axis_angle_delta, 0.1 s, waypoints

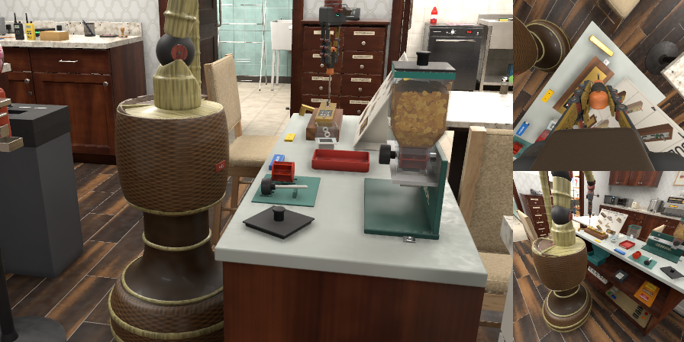R 416 436 1005, 0 0 -100, 48 88 0, 31. Base. Camera 1109 -1416 1241, -45 83 -33, 88 48 0

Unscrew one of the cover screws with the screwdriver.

position: 0.1 0.2 0.0; rotation: 0.00 0.00 -1.00 41.0; gripper: 0.0
base: 0.0 0.0 0.0
